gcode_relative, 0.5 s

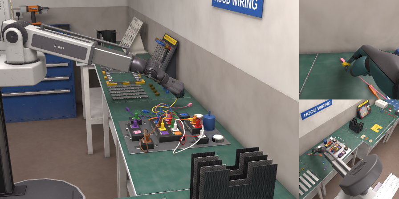R 804 -41 71, 20 50 -84, 92 -38 0, 0, tips 16 45 122, 15 67 123, 7 37 79, -8 28 65, -17 31 57. Base. Camera 382 -1828 678, 14 93 -33, 99 -15 0

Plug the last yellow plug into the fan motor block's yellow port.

G91 G1 X-14.0 Y-70.6 Z46.8 A-24.3 B9.6 C-6.4 S0.0
M100 (thumb) 1.8 6.6 -4.2
M100 (index) 2.4 -6.9 -3.0
M100 (middle) -0.8 0.0 -2.2
M100 (ring) 0.1 -0.1 -1.7
